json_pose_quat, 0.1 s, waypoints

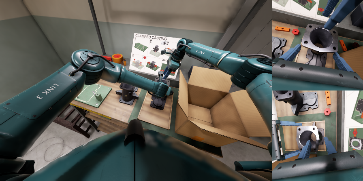R 606 -204 192, -1 29 -96, 98 -18 -6, 44. L 526 -167 136, 67 -25 -70, -36 -93 0, 110. Base. Head -1 48. Camera 108 -1 591, 67 -1 -75, -1 -100 0
{"right": {"position": [0.606, -0.204, 0.192], "rotation": [0.113, -0.762, -0.631, -0.090], "gripper": 0.044}, "left": {"position": [0.526, -0.167, 0.136], "rotation": [0.068, 0.908, -0.167, 0.379], "gripper": 0.110}, "base": [0.000, 0.000, 0.000], "head": [-0.010, 0.841]}

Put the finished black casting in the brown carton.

{"right": {"position": [0.605, -0.191, 0.150]}, "left": {"position": [0.555, -0.179, 0.104], "rotation": [0.068, 0.908, -0.168, 0.378]}, "head": [-0.012, 0.837]}
